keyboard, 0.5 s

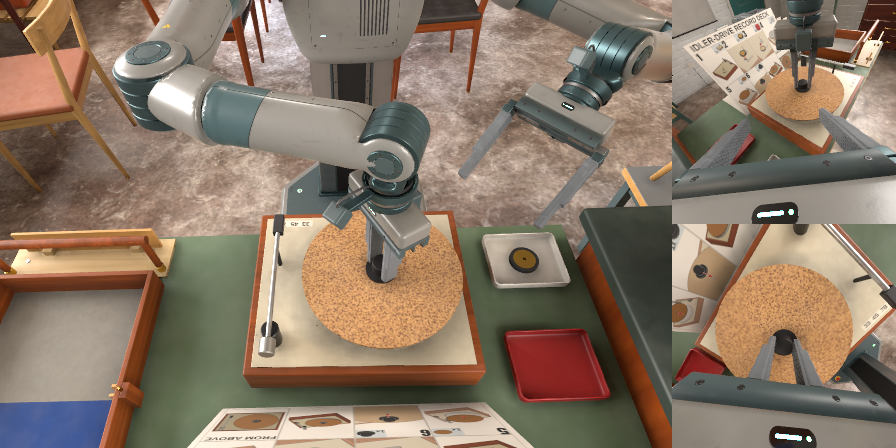R 52 595 361, 0 100 -1, -50 0 87, 31. L 239 519 436, -61 57 -55, -67 0 74, 128. Base. Camera 1514, -3 80 60, 100 4 0

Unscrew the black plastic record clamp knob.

R> a1 r1 q60 x30
